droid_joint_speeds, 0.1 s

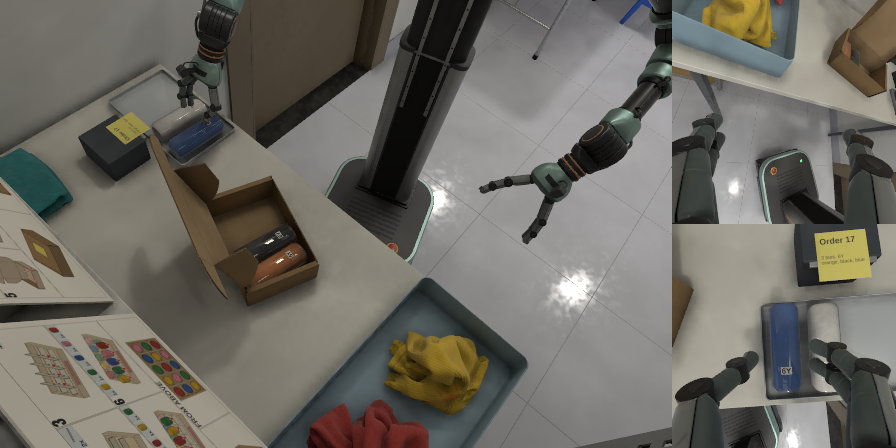R joints -24 47 99 32 -52 123, 388 -489 116, 37 -13 -92, -34 -94 0, 55, tips 0 -37 145, 12 35 146, -12 35 146. L joints -36 52 114 69 -34 84, 374 305 184, 49 -45 -75, -26 -89 37, 126, tips 0 75 146, 12 -74 147, -12 -74 146. Torso joints 912. Base. Camera 1111 64 1080, -51 -9 -86, -38 92 12

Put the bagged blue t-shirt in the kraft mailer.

[0.12, -0.18, -0.19, -0.04, 0.04, -0.19, 0.57, 0.000, 0.013, 0.000, 0.000, 0.000, 0.000, 0.000, 0.000, 0.000, 0.00, 0.00, 0.01, -0.01, 0.00, 0.01, 0.00, 0.000, 0.000, 0.000, 0.000, 0.000, 0.000, 0.000, 0.000, 0.000, -0.001, 0.000, 0.000, 0.00]
